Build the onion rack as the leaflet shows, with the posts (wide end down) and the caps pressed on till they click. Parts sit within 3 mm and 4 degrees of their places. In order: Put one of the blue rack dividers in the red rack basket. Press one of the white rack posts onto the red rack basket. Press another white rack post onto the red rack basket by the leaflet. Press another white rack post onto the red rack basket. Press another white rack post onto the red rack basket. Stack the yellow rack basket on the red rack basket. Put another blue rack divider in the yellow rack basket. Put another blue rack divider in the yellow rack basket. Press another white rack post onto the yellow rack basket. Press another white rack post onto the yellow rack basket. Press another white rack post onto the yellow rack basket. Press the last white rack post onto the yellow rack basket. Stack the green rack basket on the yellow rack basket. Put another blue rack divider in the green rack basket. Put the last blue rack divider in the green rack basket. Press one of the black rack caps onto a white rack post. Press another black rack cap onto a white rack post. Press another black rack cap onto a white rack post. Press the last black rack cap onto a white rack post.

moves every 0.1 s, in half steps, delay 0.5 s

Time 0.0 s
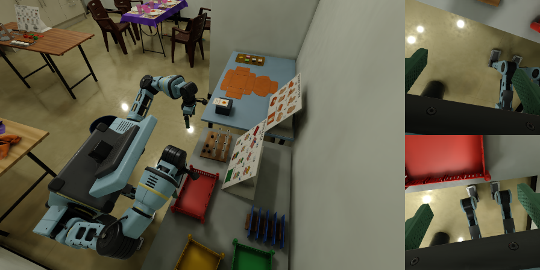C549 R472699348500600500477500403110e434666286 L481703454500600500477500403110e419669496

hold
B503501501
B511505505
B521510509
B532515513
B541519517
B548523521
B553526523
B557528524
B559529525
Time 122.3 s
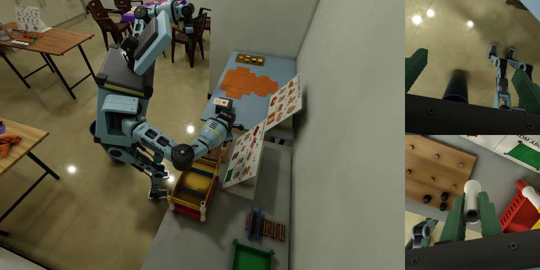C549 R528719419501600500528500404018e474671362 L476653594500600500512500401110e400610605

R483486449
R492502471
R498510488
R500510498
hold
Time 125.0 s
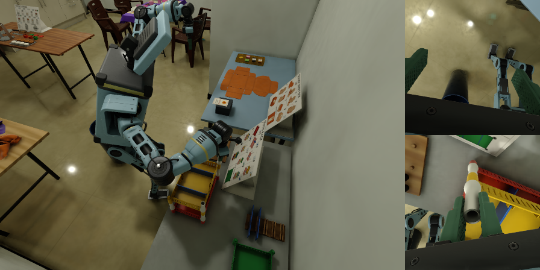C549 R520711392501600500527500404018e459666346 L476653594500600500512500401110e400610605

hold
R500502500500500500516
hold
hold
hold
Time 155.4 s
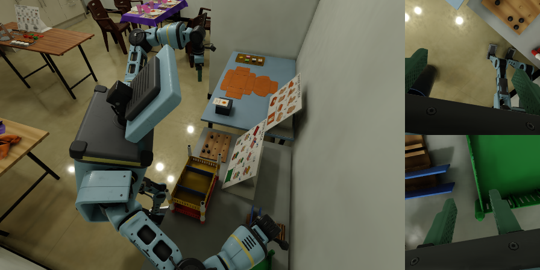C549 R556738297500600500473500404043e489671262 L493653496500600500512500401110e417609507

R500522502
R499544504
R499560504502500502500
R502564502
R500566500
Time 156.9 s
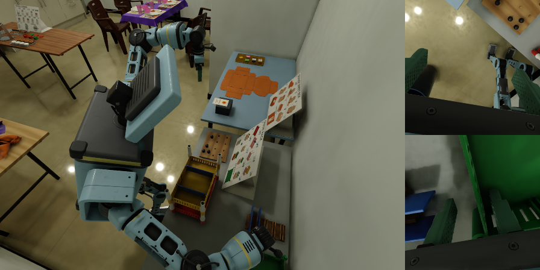C549 R557762296500600501473500404043e491681268 L493653496500600500512500401110e417609507

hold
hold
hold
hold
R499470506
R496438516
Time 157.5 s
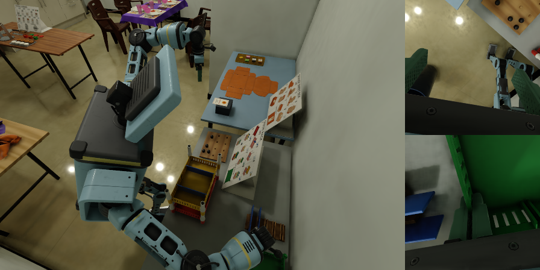C549 R557762296500600500473500404003e491681268 L493653496500600500512500401110e417609507

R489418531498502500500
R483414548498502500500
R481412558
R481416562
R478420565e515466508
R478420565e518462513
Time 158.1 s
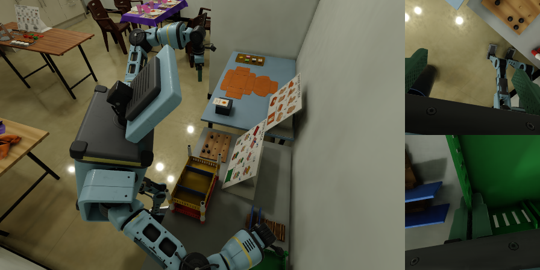C549 R556752300500600501472501404003e490677265 L493653496500600500512500401110e417609507

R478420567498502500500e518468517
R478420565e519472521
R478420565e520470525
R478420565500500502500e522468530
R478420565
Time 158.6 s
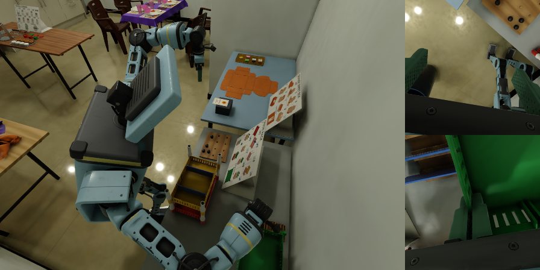C549 R550729317500600501471501404003e493668266 L493653496500600500512500401110e417610507

R476424565
R472424569
R467426570498500500500
R459432571
R451442570
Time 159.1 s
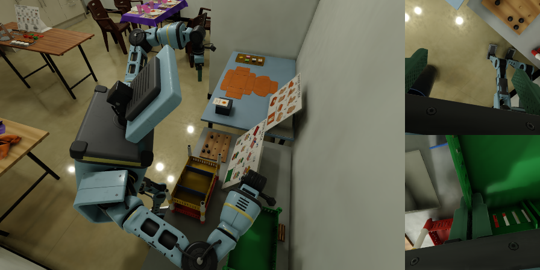C549 R544708334500600501470501405003e498660273 L493653496500600500512500401110e417609507

R443450570500500500500
R435458569e514466544
R429468568e508450542
R423478565498500502500e506454541
R418486563e507468546
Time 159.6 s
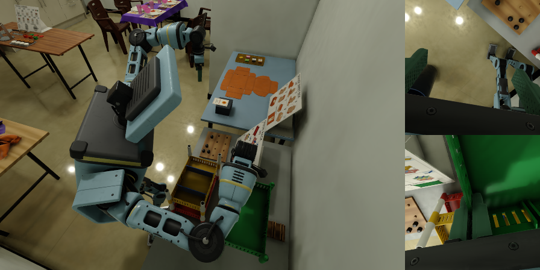C549 R533689353500600501469501405003e503651284 L493653496500600500512500401110e417609507

R414496562498500500500
R414498560498500500500
R414498560
R414500558498500502500
R417504554
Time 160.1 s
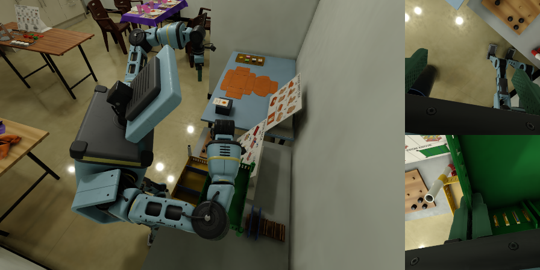C549 R513682371500600501468501405003e505642295 L493653496500600500512500401110e417609507

R432512547
R453518533500500500500
R475520517
R491518505
hold
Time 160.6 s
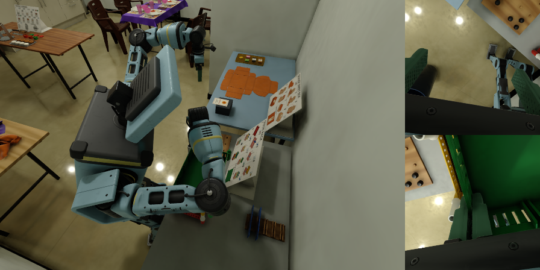C549 R489682386500600500467500405003e507638312 L493653496500600500512500401110e417609507

R500502498496500499500
hold
R500498500
R501498504
R512502526496500501500e498494524
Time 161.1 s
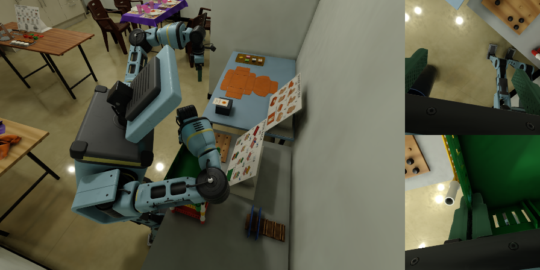C549 R483687391500600501467501406003e507640318 L493653496500600500512500401110e417609507

R521508548494500501500
R521516550
R515522537
R508526517498500500500
R503526505
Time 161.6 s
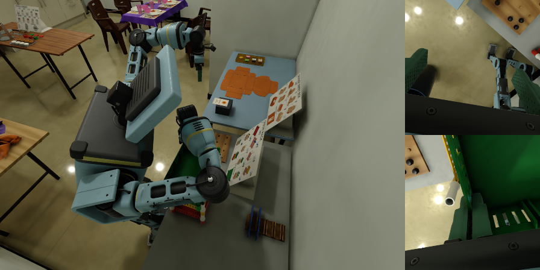C549 R484687393499600500467500406003e507639320 L493653496500600500512500401110e417610507

R500516500
hold
hold
hold
hold
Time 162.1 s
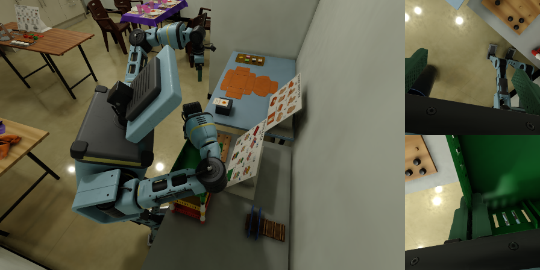C549 R487693401499600499467498405003e507642328 L493653496500600500512500401110e417610507

R500502498
R500506498
R500508498
R500510498
R500510498
R498510500
R498510500
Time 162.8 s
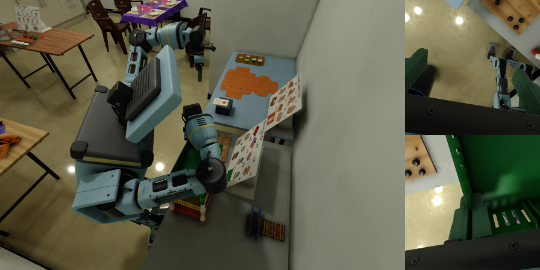C549 R487694401499600499467498405003e507643328 L493653496500600500512500401110e417610507

R500510500
R500510498
R500510500
R500510500
R500512498
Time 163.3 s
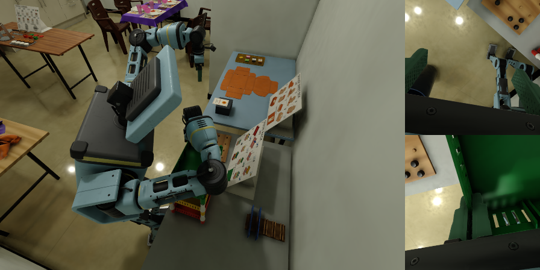C549 R487697401499600498467498406003e507645328 L493653496500600500512500401110e417610507

R500498500
hold
hold
R498500498498500500500
hold
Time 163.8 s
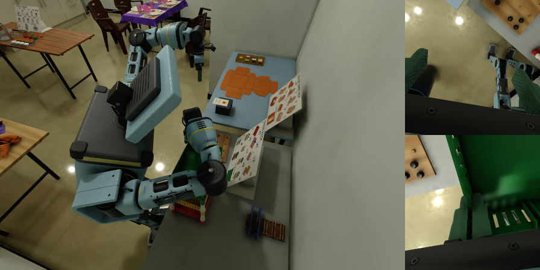C549 R487699401500600499467499406003e507646328 L493653496500600500512500401110e417610507

hold
R500500500500500500523
hold
hold
hold
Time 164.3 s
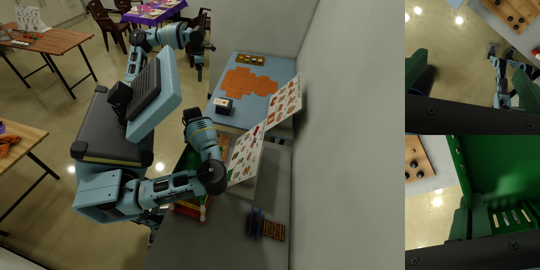C549 R487699401500600499467499406003e507645328 L493653496500600500512500401110e417610507

R500496500
R500472500
R500442498500502502500
R508420485500510502500
R517414468500520500504
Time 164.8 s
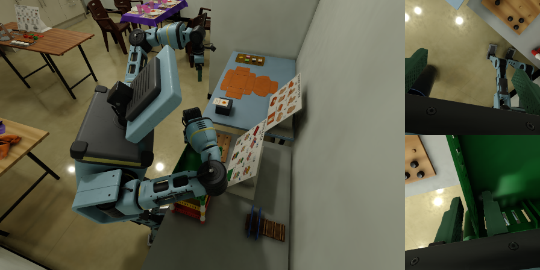C549 R487699401500600499467499406026e507646328 L493653496500600500512500401110e417610507

R527430441500526500500
R536456420500528500500
R544476408500530500500
R545488404498532500500e490496402
R545496404498532500500e485500401
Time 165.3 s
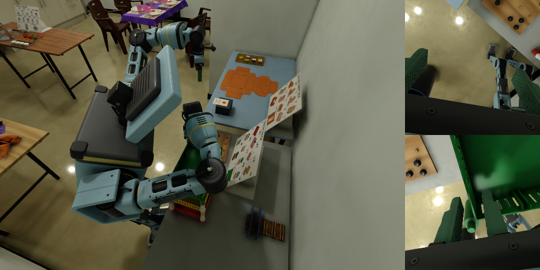C549 R488686399499600499462498407026e506638324 L493653496500600500512500401110e417610507

R547502404500530500500e480508404
R551512404500530500500
R552518409498530500500
R555530415498530500500
R560540422500530500500
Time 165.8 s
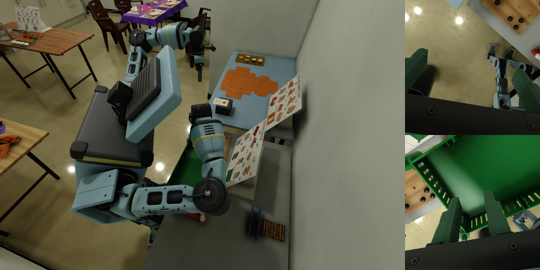C549 R499676377499600499438499422030e505635299 L493653496500600500512500401110e417609507

R563550431500532500500
R564558439498532500500
R565566447498530500500
R563572455500530498500e492528483
R562578461500530498500
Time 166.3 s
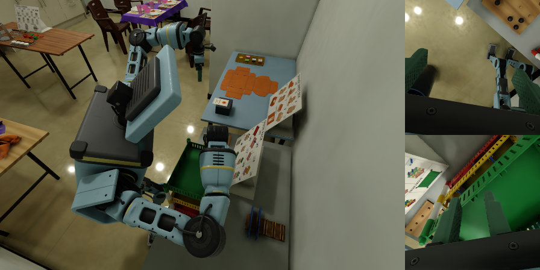C549 R514682352499600500418499442030e499642277 L493653496500600500512500401110e417609507

R562580465500530498500
R561580469500530500500
R563580469500530500500
R563580471498530498500
R561580469498530498500
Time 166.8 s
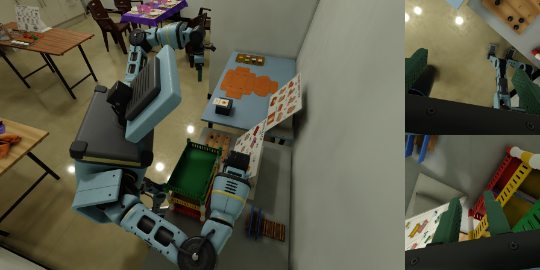C549 R531699338499600500405499469030e496651270 L493653496500600500512500401110e417609507

R561582469500530498500
R563582469500532498500
R563580473500532498500
R559580472500530498500
R546570479500524498500
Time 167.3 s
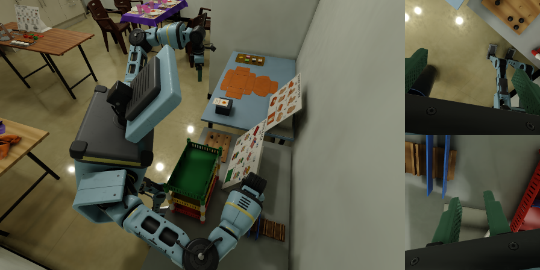C549 R548721329498600500400498497030e498662273 L493653496500600500512500401110e417609507

R530556486500518498500
R517538496500510498500
R506524501
R502512502
hold
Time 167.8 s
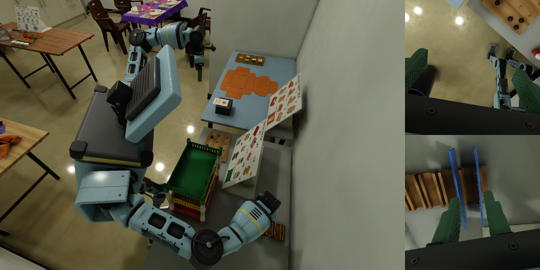C549 R565743321498600500403498525030e501673283 L493653496500600500512500401110e417609507

hold
hold
R504514501498500498500
R506530503
R504540503498500500500
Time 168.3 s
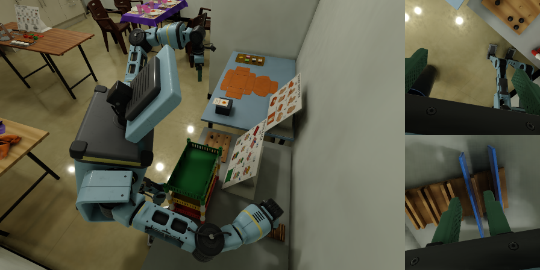C549 R568751320499600500405499531030e502676286 L493653496500600500512500401110e417609507

R504540501
R502530500
R500518500
R500506500
hold
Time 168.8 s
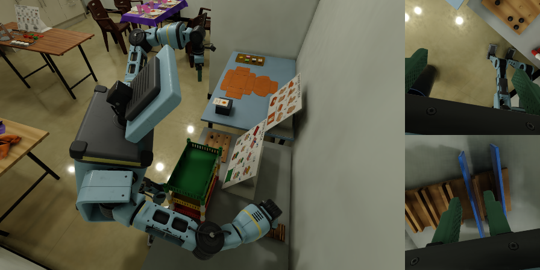C549 R569756320500600499405500531030e502679289 L493653496500600500512500401110e417609507

R500500500500500500470
hold
R500502500
hold
hold
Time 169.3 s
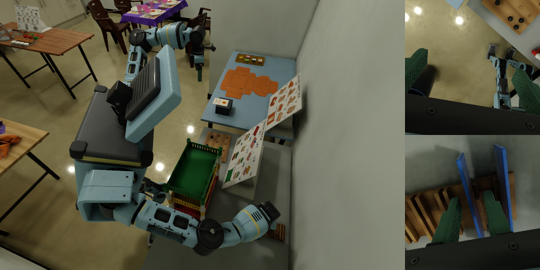C549 R569761320500600499405500531030e502681291 L493653496500600500512500401110e417609507

hold
R500470500500496500500
R500436500500490500500
R502408500500480500500e504446470
R500400500500472502500
R500392500500468502500
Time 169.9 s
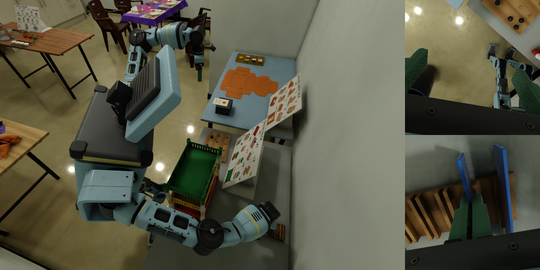C549 R569761320500600499405500531003e502681291 L493653496500600500512500401110e417609507

R502392500500468500500
R502394498498468500500
R500394500498468502500
R500394500500470502500
R500394502500470502500
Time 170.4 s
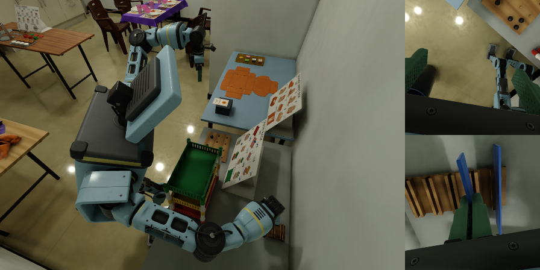C549 R569741320500600499401500515003e503668284 L493653496500600500512500401110e417610507

R489396504498468500500
R478398511498468500500
R461406516500470500500
R446416522500470502500
R429432528500468502500e480464473
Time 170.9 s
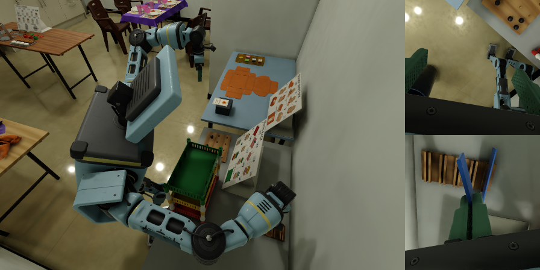C549 R569711320501600498401500485003e502655282 L493653496500600500512500401110e417610507

R418450534500468502500
R410468537500470500500
R405480540500470500500
R403488542500468502500
R401490542500468502500
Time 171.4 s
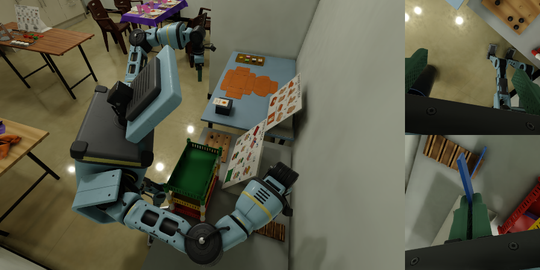C549 R559686324502600497410500456003e499644277 L493653496500600500512500401110e417610507

R401492542500468502500
R401492542500470502500e495488495
R401494542500470502500e499484504
R401494542500468500500e502484510
R401494542502468500500e506486517
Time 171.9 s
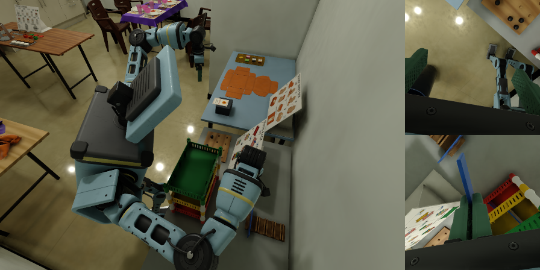C549 R533679334503600497427500431003e494642270 L493653496500600500512500401110e417610507

R405496542502470502500e510484526
R420508535500476502500e512488526
R444516526500482502500
R469518516502490502500
R487518506
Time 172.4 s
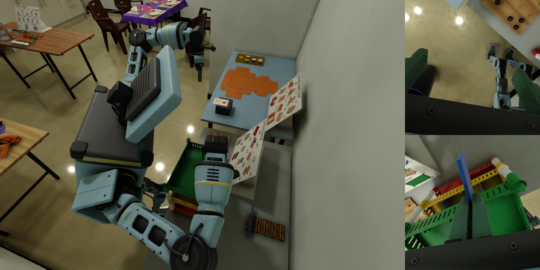C549 R506677344505600497451500413003e494638271 L493653496500600500512500401110e417609507

R496512501
hold
hold
hold
R502502500
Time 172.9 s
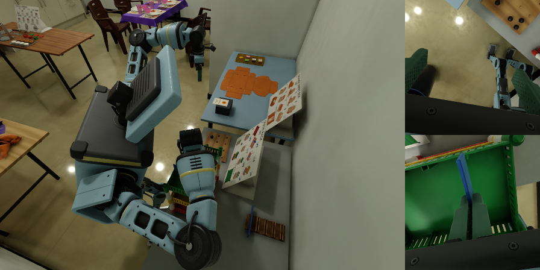C549 R491680350505600498467500406003e497637276 L493653496500600500512500401110e417610507

R504506503498500500500
R504508503
R504510503
R500510500500500502500
R496508501
R500500500
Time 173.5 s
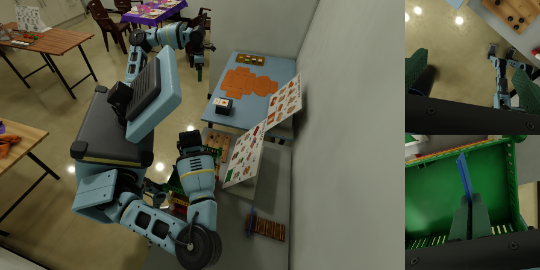C549 R491681350505600498466500406003e497637276 L493653496500600500512500401110e417610507

R502496500500500498500
hold
hold
hold
hold
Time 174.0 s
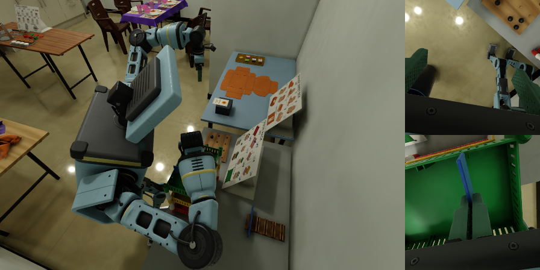C549 R491683351504600497467499406003e498638277 L493653496500600500512500401110e417610507

R500492500
R500486500
R500488500502500500500
hold
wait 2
R500502500
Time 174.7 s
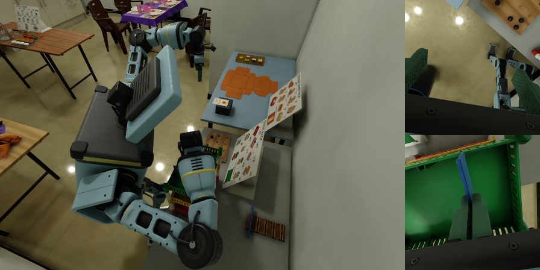C549 R491681351505600497466499406003e497638277 L493653496500600500512500401110e417610507

R496506499500502498500
R496510499498502498500
R498512500
R498512500
R496508501
R496504501502500500500
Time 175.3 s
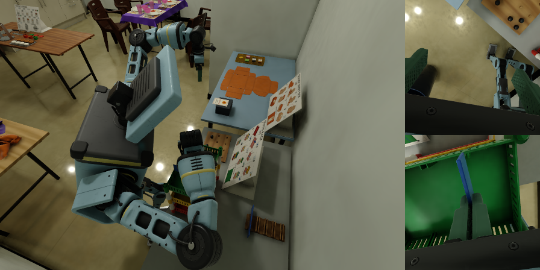C549 R491681351505600498466500406003e497638276 L493653496500600500512500401110e417610507

R498506502502500502500
R500508500501500506500
R502510500501500506500
R502512500501500504500
R502512500502500502500
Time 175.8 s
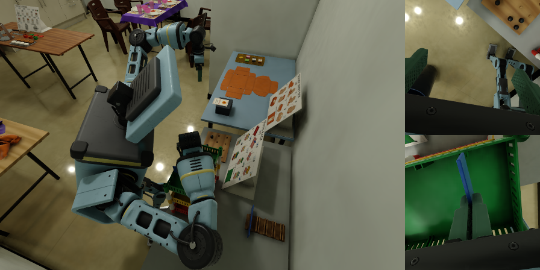C549 R490683351505600497466499406003e498639277 L493653496500600500512500401110e417610507

R500512500502500502500
R500512500
R500512500
R500510500
R500510500
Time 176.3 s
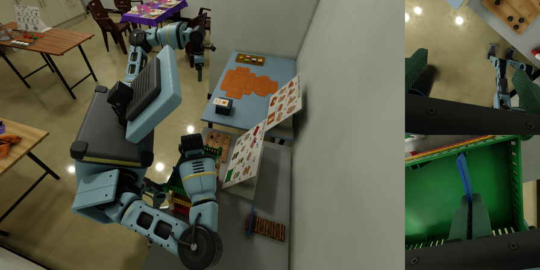C549 R490686351501600499466499406003e498641276 L493653496500600500512500401110e417610507

R500510500
R500512500
R500512500
R500512500
R500510500
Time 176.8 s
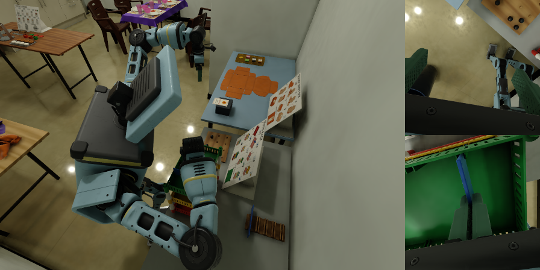C549 R490689351500600499466499406003e498644275 L493653496500600500512500401110e417610507

R500510500
R500512500
R500512500
R500512500
R500508500e499498496
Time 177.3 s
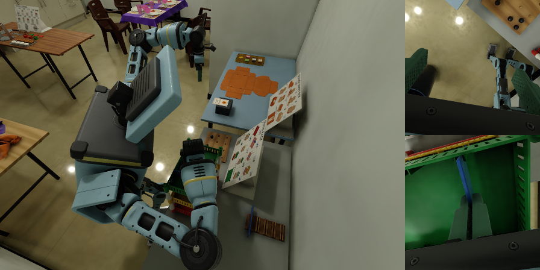C549 R490692351500600499466499406003e498645275 L493653496500600500512500401110e417610507

hold
R500500500
hold
hold
hold
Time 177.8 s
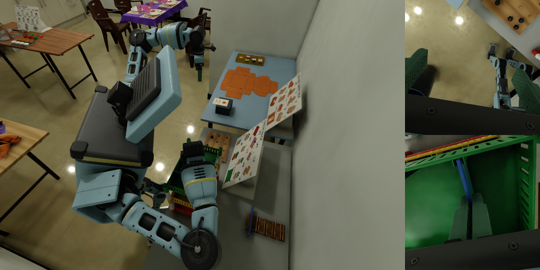C549 R490695351501600499466499406003e498646275 L493653496500600500512500401110e417610507

hold
hold
R500500500500500500519
hold
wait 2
R502486498500502500500
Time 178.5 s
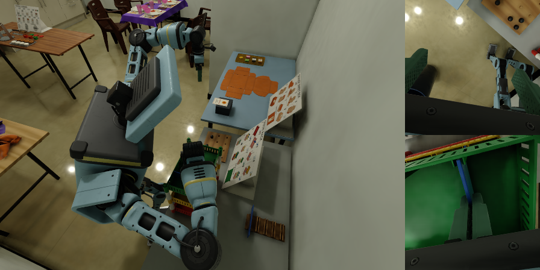C549 R490695351500600499466499406003e498646275 L493653496500600500512500401110e417609507

R502456498
R507438481500508502506
R518444446500520502500
R531464416498528500508
R535484398498530502500
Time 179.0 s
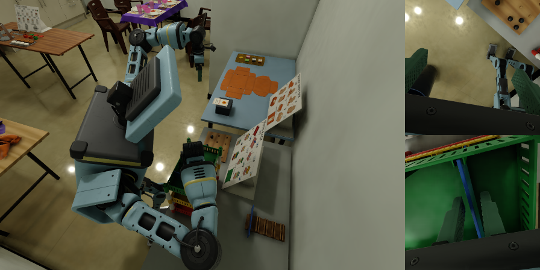C549 R490694351500600499466499406022e498646275 L493653496500600500512500401110e417610507

R536496396498528502500
R535500398498528502500
R535500398498530502500
R536500396496530501500
R537504398496530499500e440512457
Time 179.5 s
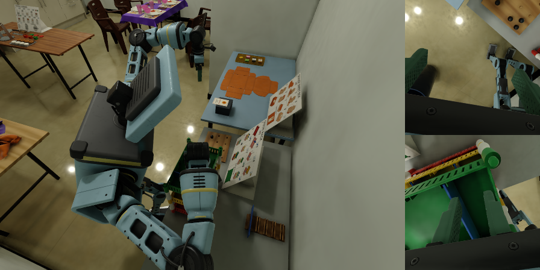C549 R496682335499600499449498414030e488643261 L493653496500600500512500401110e417610507

R541508401498530500500e446510466
R550518410498530502500e465512479
R561534428498530502500
R571552456498530502500
R574566493498528502500
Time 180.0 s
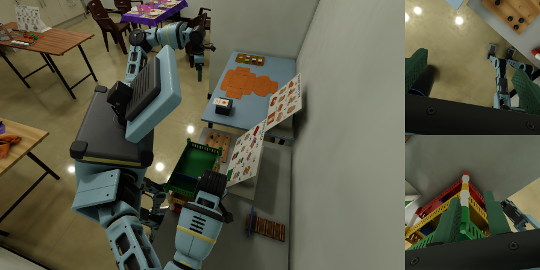C549 R506683307497600498427496431030e471649245 L493653496500600500512500401110e417610507

R571574527498528500500
R563574550498530500500
R560574561498530500500
R557572567498528500500
R554572569500528500500
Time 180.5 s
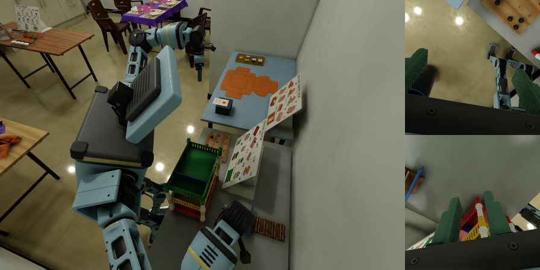C549 R523693292494600498411494454030e470653244 L493653496500600500512500401110e417610507

R554572569500530500500e560522561
R554572569500530500500e559522567
R554570569500530500500
R552572569500530500500
R554572571500530500500
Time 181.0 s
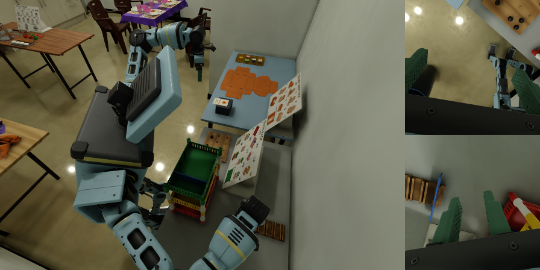C549 R539712307492600499402492481030e486659257 L493653496500600500512500401110e417610507

R554574571502528500500
R552574569502528500500
R545570561500526500500
R533560547500522500500
R520548531500514498500
